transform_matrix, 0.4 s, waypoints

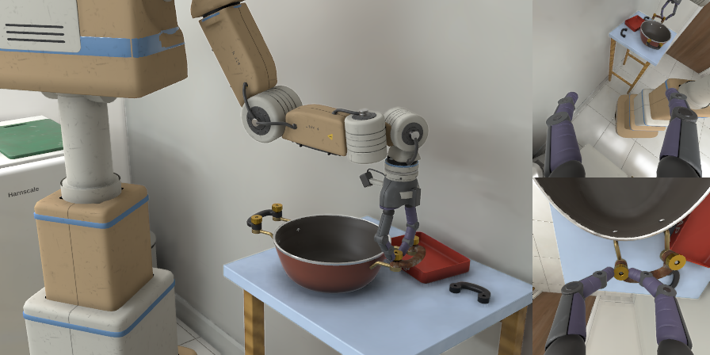R -13 -664 914, 0 -1 -100, 87 -49 0, 17, tips 0 -17 145, 0 16 146. L 360 96 1158, -9 -74 -66, -98 -5 19, 126, tips 0 75 146, 0 -74 147. Base. Camera -1151 -808 1459, 89 31 -33, 33 -94 -1
right matrix: 0.488 0.873 0.002 -0.013 0.873 -0.488 -0.006 -0.664 -0.004 0.004 -1.000 0.914; gripper: 0.017; thumb: 0.000 -0.017 0.145; index: 0.000 0.016 0.146
left matrix: 0.173 -0.980 -0.095 0.360 -0.666 -0.046 -0.744 0.096 0.725 0.192 -0.661 1.158; gripper: 0.126; thumb: 0.000 0.075 0.146; index: 0.000 -0.074 0.147
base: 0.000 0.000 0.000

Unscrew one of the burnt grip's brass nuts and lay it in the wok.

right matrix: -0.328 0.945 0.000 -0.013 0.945 0.328 -0.003 -0.664 -0.003 -0.001 -1.000 0.915; gripper: 0.003; thumb: 0.000 -0.002 0.138; index: 0.000 -0.008 0.135
left matrix: 0.173 -0.980 -0.095 0.360 -0.666 -0.046 -0.745 0.096 0.726 0.192 -0.661 1.158
